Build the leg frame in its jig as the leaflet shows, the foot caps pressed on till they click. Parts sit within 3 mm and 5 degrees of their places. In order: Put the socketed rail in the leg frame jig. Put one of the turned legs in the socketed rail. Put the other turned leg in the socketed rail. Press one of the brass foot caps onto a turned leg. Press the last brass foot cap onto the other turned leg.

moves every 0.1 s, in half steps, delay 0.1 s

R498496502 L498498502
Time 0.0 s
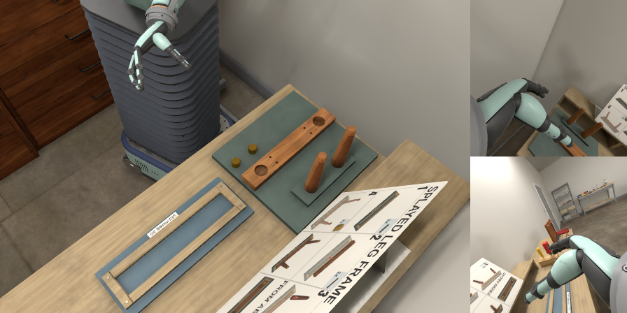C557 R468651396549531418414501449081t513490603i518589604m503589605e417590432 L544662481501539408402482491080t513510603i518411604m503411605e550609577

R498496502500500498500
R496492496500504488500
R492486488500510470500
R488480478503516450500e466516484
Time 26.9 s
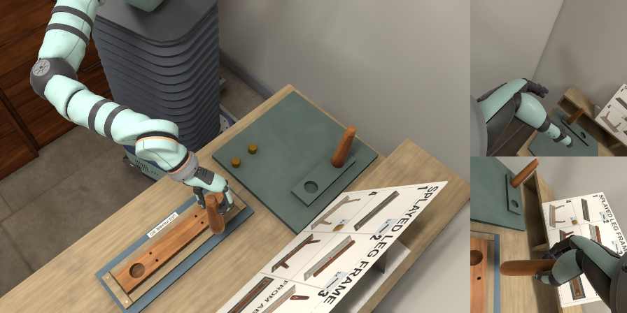C557 R490701348501596473598495484021t513521604i518555605m503555605e409664404 L544662481501539408402482491080t513510603i518411604m503411605e550609577

R407496453504512498500
R407496451504512500500
R409498451504512500500
R409498453504512498500
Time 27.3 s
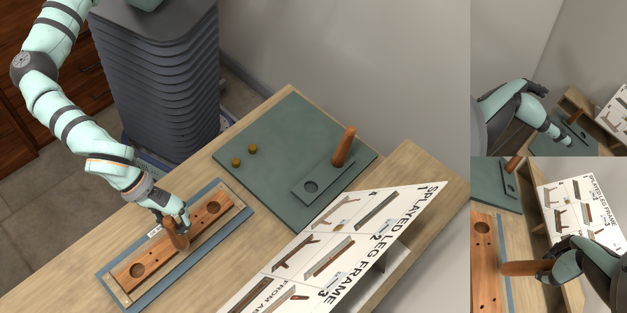C557 R469701336500597476596494475021t513521604i518555605m503555605e399661406 L544662481501539408402482491080t513510603i518411604m503411605e550609577

R409498453504512498500
R414500457504512500500
R428504465502510500500
R450512477502508500500
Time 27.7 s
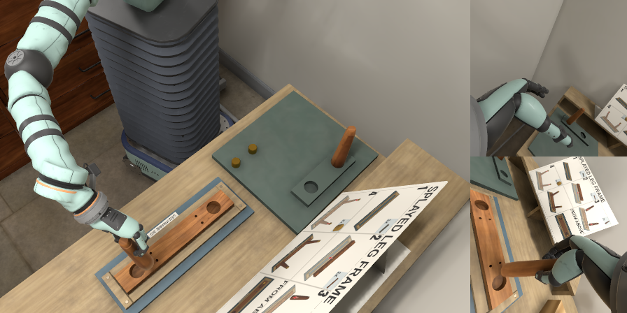C557 R450702326500598480594493466021t513521604i518555605m503555605e397661407 L544662481501539408402482491080t513510603i518411604m503411605e550609577

R474518490
R490514498
R496506502
hold
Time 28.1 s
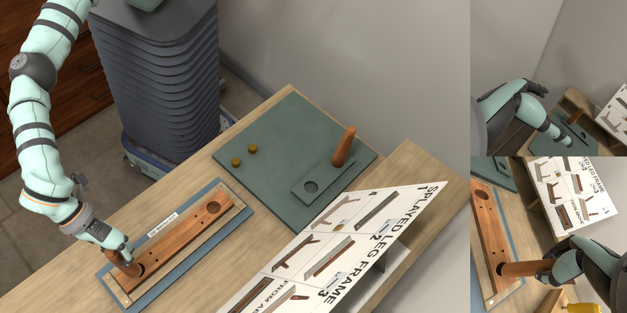C557 R445706323500598481593493464021t513521604i518555605m503555605e398663407 L544662481501539408402482491080t513510603i518411604m503411605e550609577

R500496504498500500500
hold
hold
hold
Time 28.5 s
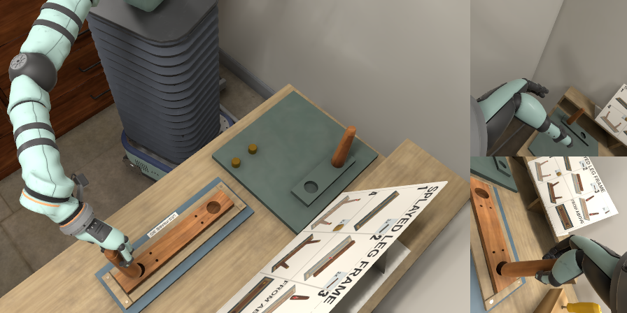C557 R444707323499598480593493464021t513521604i518555605m503555605e398663407 L544662481501539408402482491080t513510603i518411604m503411605e550609577

hold
R500494506
hold
hold
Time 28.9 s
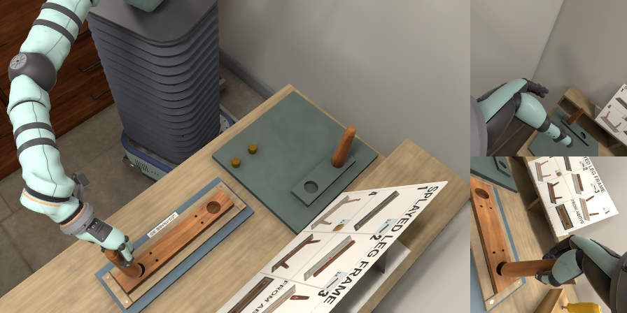C557 R445707323499598480593493464021t513521604i518555605m503555605e398663407 L544662481501539408402482491080t513510603i518411604m503411605e550609577

hold
R500496504502500498500
R500500506508500496500
R502504506508500494500
R502504506504500496500
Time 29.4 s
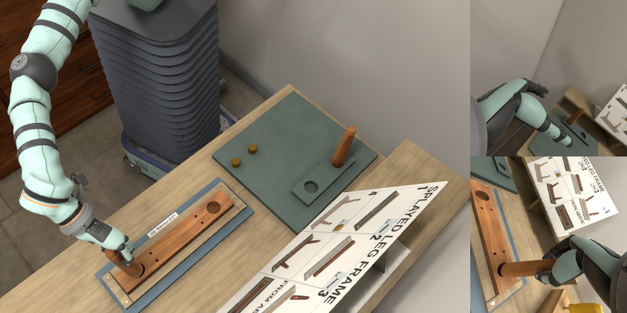C557 R445707324500598482593493464021t513521604i518555605m503555605e399663406 L544662481501539408402482491080t513510603i518411604m503411605e550609577

R500502504
R496502502
R494504500
R496506502
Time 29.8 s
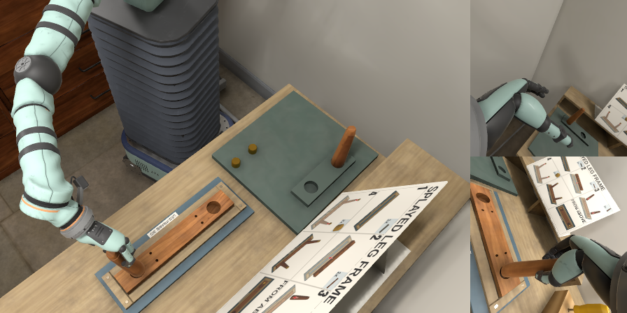C557 R445709324503599485593492464021t513521604i518555605m503555605e400665406 L544662481501539408402482491080t513510603i518411604m503411605e550609577

R500506504500500502500
R500506504
R500506506
R500504506498500500500
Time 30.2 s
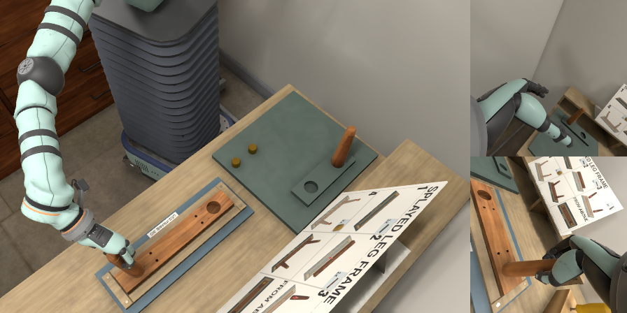C557 R445711324502599485593493464021t513521604i518555605m503555605e401666406 L544662481501539408402482491080t513510603i518411604m503411605e550609577

R500504506
R502506506
R502504504
hold
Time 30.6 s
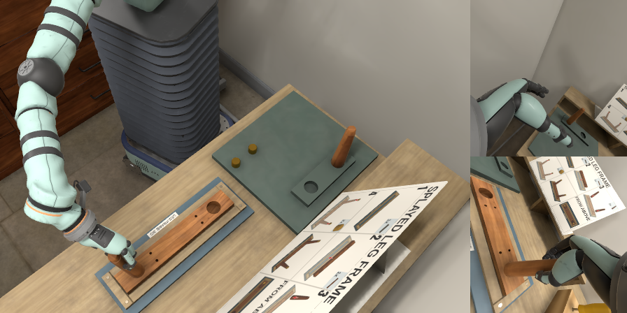C557 R445713324502599484593493464021t513521604i518555605m503555605e401667407 L544662481501539408402482491080t513510603i518411604m503411605e550609577

hold
Rt500510498i500493499m500496499
R498498504t500503500i500498500m500499500
Rt500499500i500501500m500501500
Rt500499500i500502500m500502500
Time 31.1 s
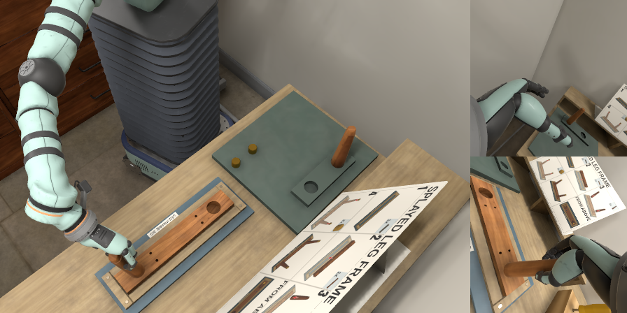C557 R445713324502599484593492464022t512521605i518555606m503555605e401667407 L544662481501539408402482491080t513510603i518411604m503411605e550609577

Rt500499500i500502500m500502500
R500492502t501498500i500503500m500502500
R498480502t501494500i500506500m500507500
R494464500t500490500i500511500m500512500
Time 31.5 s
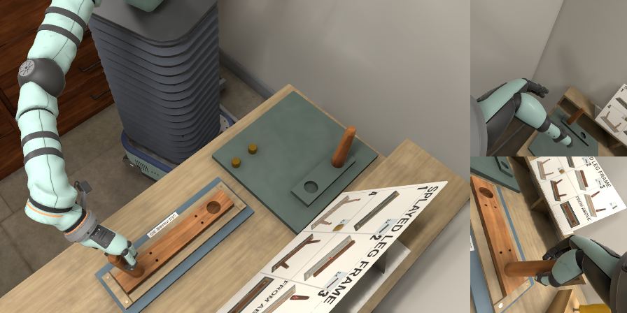C557 R445714324502599484593493464025t512519605i518557606m503557605e401667407 L544662481501539408402482491080t513510603i518411604m503411605e550609577

R492446498t500490500i500512500m500512500
R492432496
R498428500
R508428508500498500500
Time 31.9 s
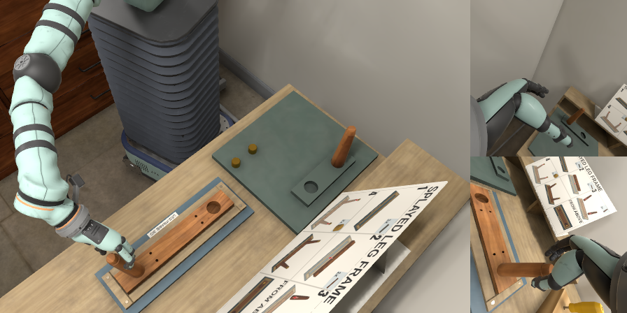C557 R444703323502599484593493464049t513509605i518570606m503570605e401662406 L544662481501539408402482491080t513510603i518411604m503411605e550609577

R534444526498494500500
R559462545496490502500
R577476557496488502500e484490506
R585486563496488500500e492492502
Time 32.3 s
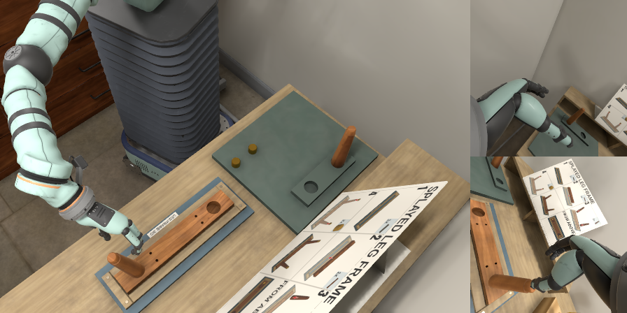C557 R451692327501598483594493468051t513507605i518571606m503571605e397657406 L544662481501539408402482491080t513510603i518411604m503411605e550609577

R589494565496486500500e504498498
R589496565496484500500
R589498565496484500500
R589500565496484500500
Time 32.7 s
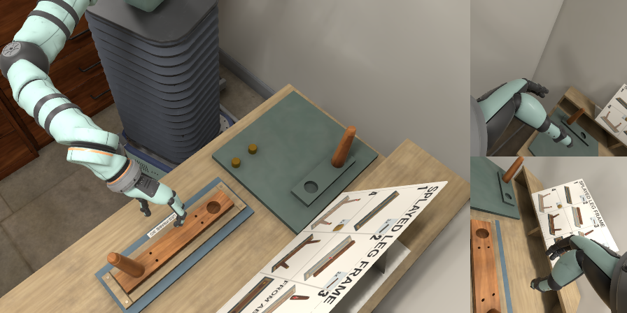C557 R470691340502598479597493477051t513507605i518571606m503571605e397656406 L544662481501539408402482491080t513510603i518411604m503411605e550609577

R589502567496484500500
R587500565496486500500
R587502565496486500500
R587502565496484500500
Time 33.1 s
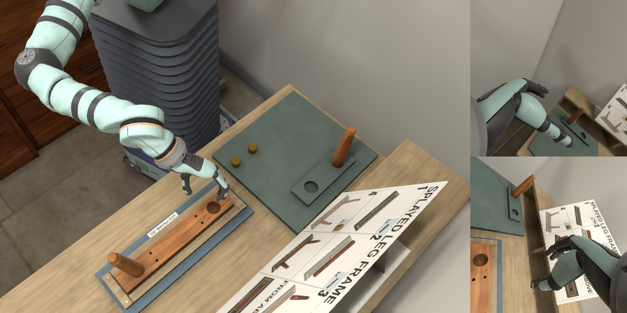C557 R488691352503597477599494487051t513507605i518571606m503571605e405658404 L544662481501539408402482491080t513510603i518411604m503411605e550609577

R587500563494486500500
R587500563494486500500
R587502565496486500500
R587502565496486502500
